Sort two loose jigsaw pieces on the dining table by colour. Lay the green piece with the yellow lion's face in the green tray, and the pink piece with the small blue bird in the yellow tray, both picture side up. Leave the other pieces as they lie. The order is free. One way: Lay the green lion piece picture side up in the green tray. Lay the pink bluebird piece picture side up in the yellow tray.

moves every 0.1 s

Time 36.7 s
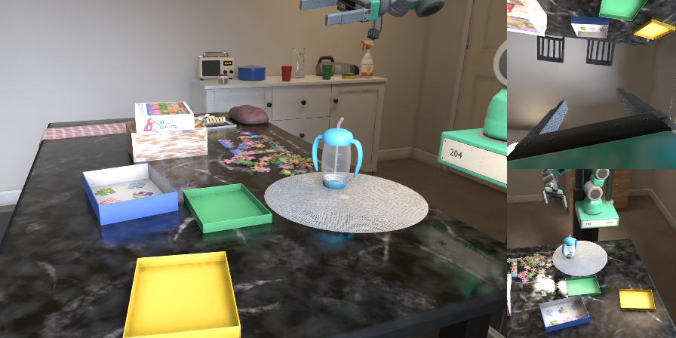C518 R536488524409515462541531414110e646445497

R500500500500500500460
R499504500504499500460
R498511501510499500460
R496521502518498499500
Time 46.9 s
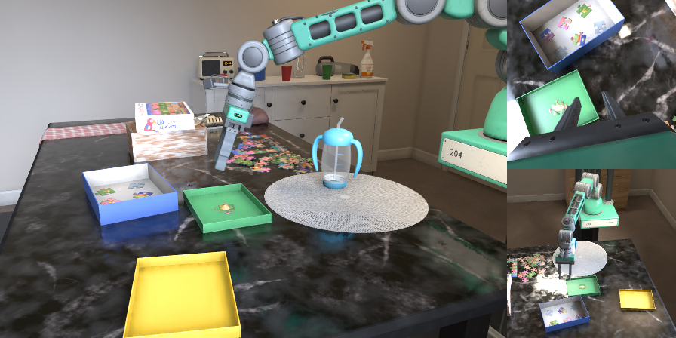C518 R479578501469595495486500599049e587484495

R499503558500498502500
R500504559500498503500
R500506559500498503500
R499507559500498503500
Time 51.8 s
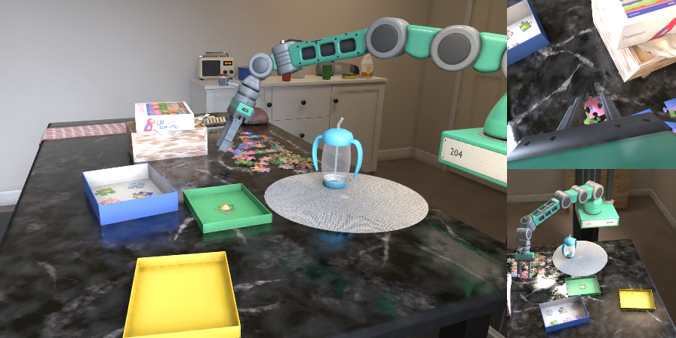C518 R476585560456589490478500598040e586503528

hold
hold
hold
R500499489
R500497476500499500500
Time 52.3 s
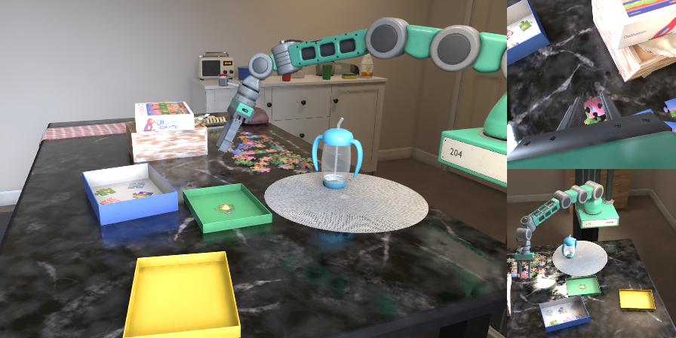C518 R476585560456589490478500598040e585502527

R500494460501498500500
R501494451501498499500
R501495445500497499500
R500495443
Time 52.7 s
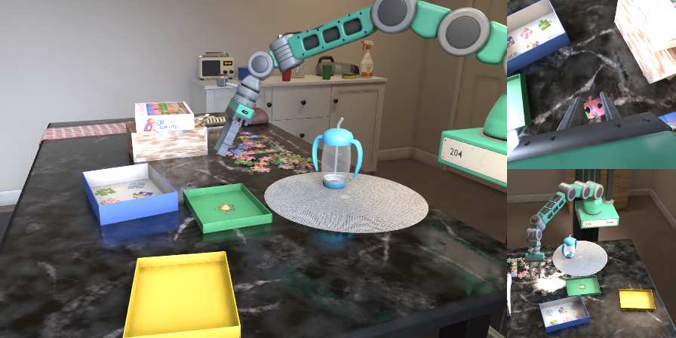C518 R476583541456589489475500597040e585487518

R500495443500497500500
R500495442500497500500
R500495442500497500500
R500496443500497499500
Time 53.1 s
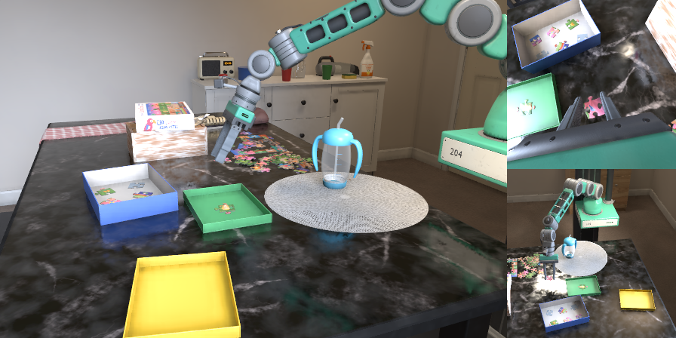C518 R476581518456589488472499596040e585478507

R500497443500497499500
R500497443500497499500
R500497442499497500500
R500498443499497500500
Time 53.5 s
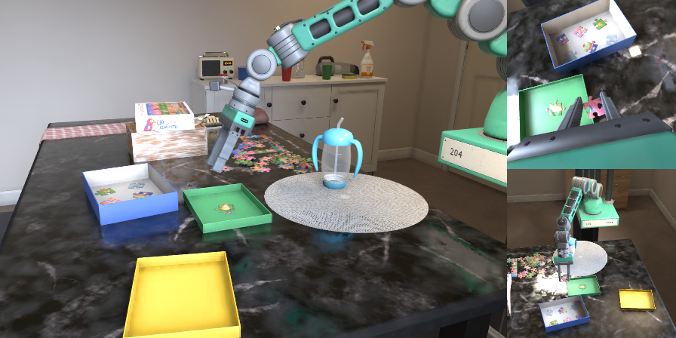C518 R476580495458590486468500595040e585474496

R500498442499497500500
R500499443500497500500
R500499443500497500500
R500499442500497500500
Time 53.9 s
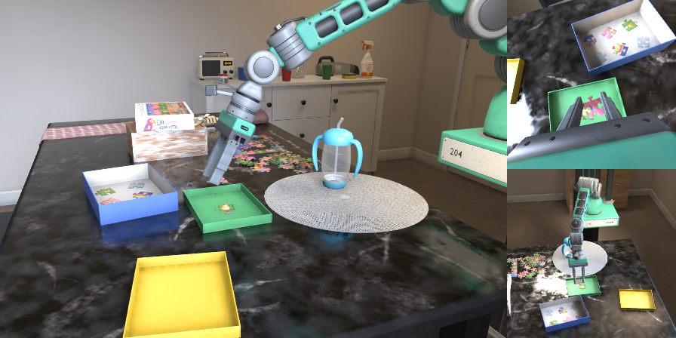C518 R476579472458590484464500593040e585473486

R500499443500497500500
R501500443500497500500
R500500443500497500500
R500500443
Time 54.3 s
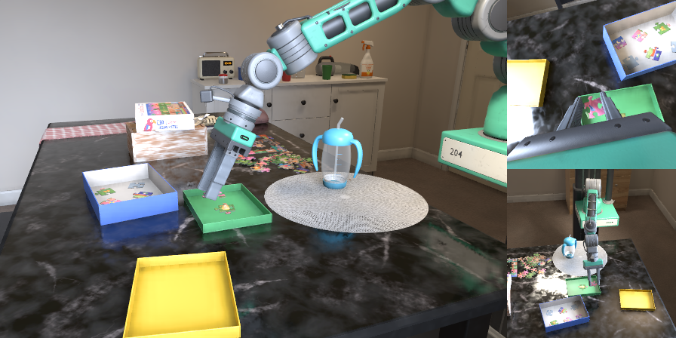C518 R476579450459590483461500592040e584475476

R500501443500498500500
R500501443500497500500
R500501443500497500500
R500502443499497500500
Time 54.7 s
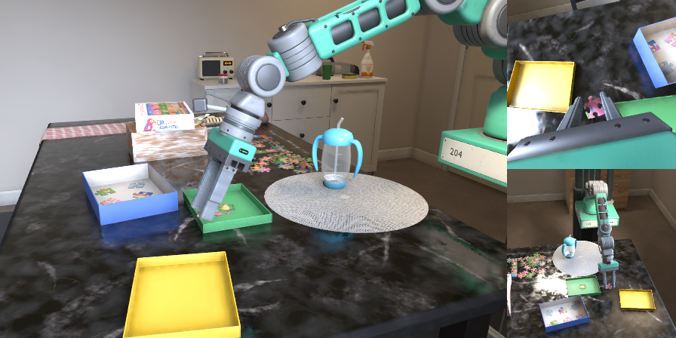C518 R475579427460590482458500591040e584480465

R500503443499497500500
R500504444500497500500
R500507444500497500500
R500513448
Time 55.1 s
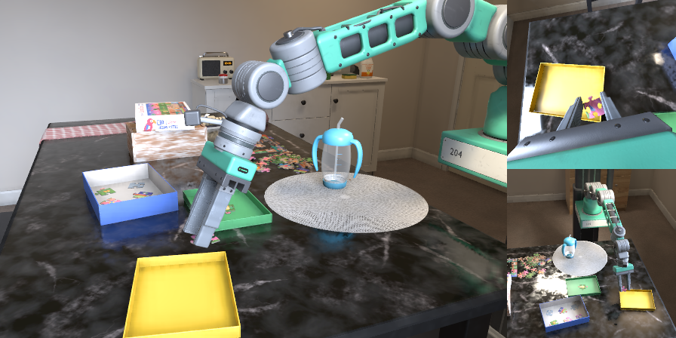C518 R476581404461590480454500589040e583492454

R500524460499498501500
R500532472
R500529486
R499518495500500500511
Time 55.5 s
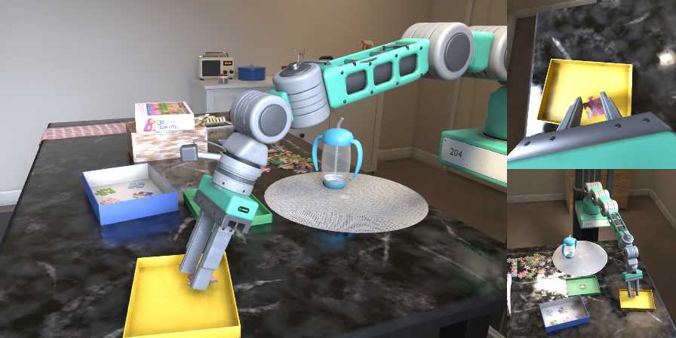C518 R476592392461590479453500588040e582509448

R499508499
hold
hold
hold
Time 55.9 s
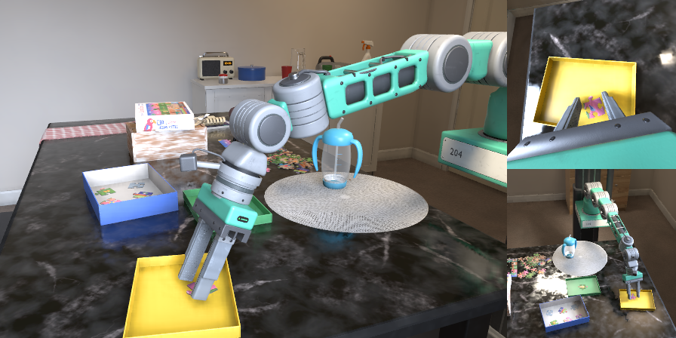C518 R476594391462590479453500588051e582512448

R500500501
hold
hold
hold
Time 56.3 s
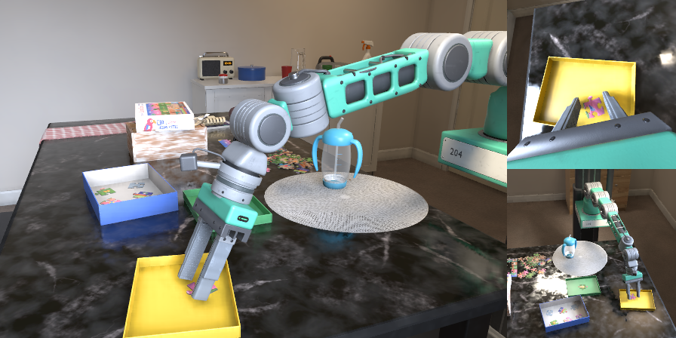C518 R476594391462590479453500588051e582512448

R501490500500500500540
R503478501500500500540
R508462505500500500540
R516456509500500500540
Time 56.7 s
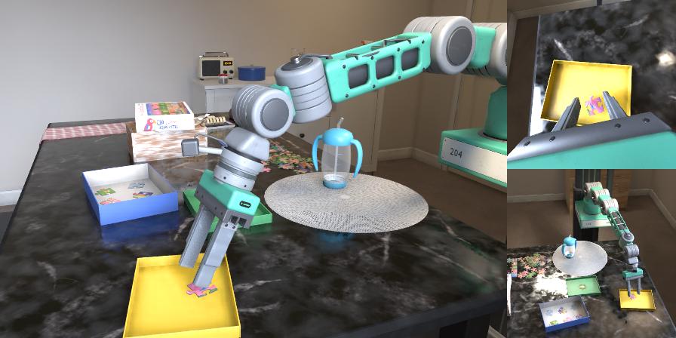C518 R477587392461590479453500588051e583502449

R520449511500500500540
R523451512500500500540
R519460510501500499540
R513472507501500499534
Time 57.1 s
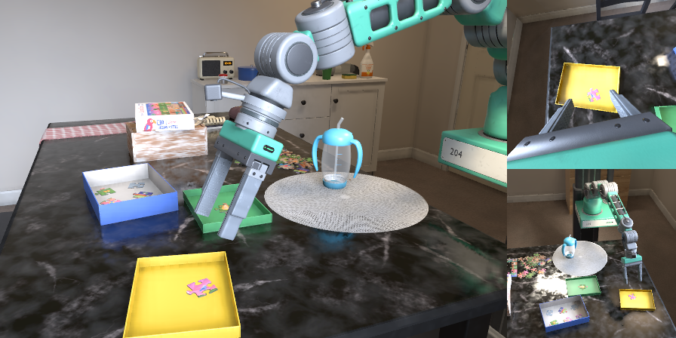C518 R484569396460589479453500588080e590478452

R507486504
hold
hold
hold
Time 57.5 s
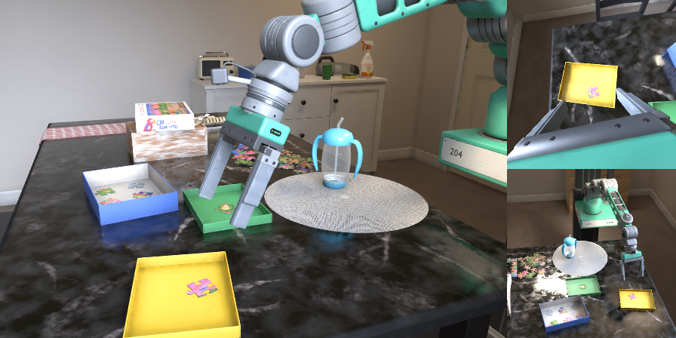C518 R487564397461590480453500588110e591475453

hold
hold
hold
hold
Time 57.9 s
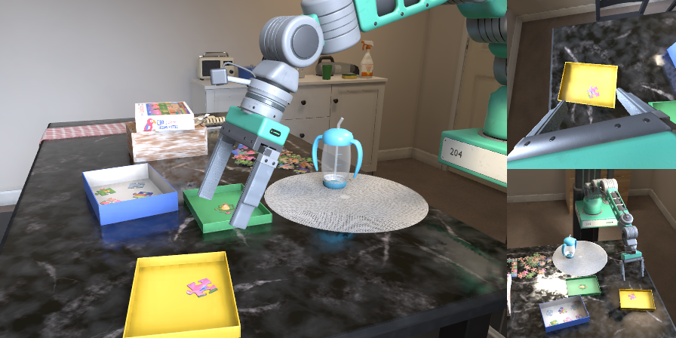C518 R487564397461590480453500588110e591475453

hold
hold
hold
hold
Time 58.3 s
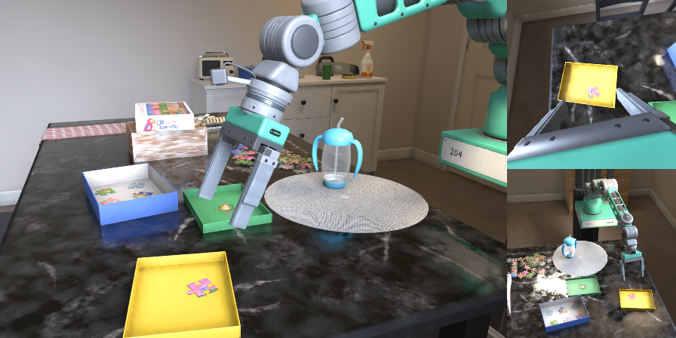C518 R487564397461590480453500588110e591475453

done
